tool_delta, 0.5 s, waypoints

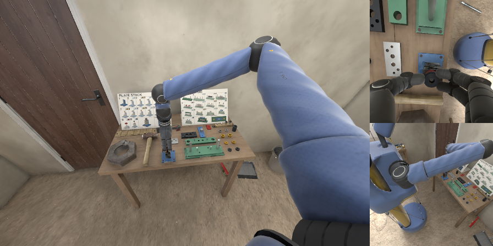R -109 597 515, 0 100 -4, 13 -4 -99, 22, tips 0 -24 159, 15 18 159, -15 21 160. Base. Head -14 38. Camera 1499, 0 62 78, 100 0 0

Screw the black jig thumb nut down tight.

R500499500500499512485t500517491i500488494m500484492 B500500500
